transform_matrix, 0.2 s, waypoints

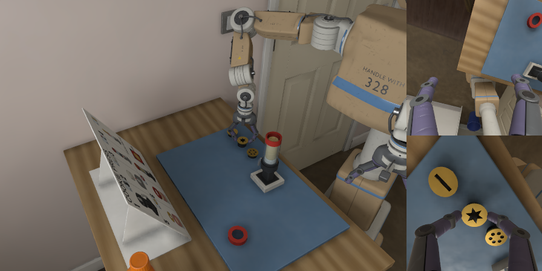R 201 -464 46, 0 0 -100, -45 89 0, 43, tips 0 -30 146, 0 30 146. L 427 78 328, 0 0 -100, 0 -100 0, 126, tips 0 75 146, 0 -74 147. Base. Camera 1100 98 978, -57 -50 -65, -64 76 -2
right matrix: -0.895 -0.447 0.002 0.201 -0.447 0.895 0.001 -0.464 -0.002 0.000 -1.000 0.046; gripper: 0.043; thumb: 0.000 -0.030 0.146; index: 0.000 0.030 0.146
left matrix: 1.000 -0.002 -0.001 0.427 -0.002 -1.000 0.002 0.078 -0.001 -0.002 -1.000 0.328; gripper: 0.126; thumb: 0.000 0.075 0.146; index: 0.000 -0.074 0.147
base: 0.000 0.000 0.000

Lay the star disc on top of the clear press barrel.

right matrix: -0.870 -0.493 0.001 0.203 -0.493 0.870 0.002 -0.461 -0.002 0.001 -1.000 0.079; gripper: 0.028; thumb: 0.000 -0.025 0.145; index: 0.000 0.024 0.145
left matrix: 1.000 -0.002 0.000 0.427 -0.002 -1.000 0.001 0.078 0.000 -0.001 -1.000 0.328
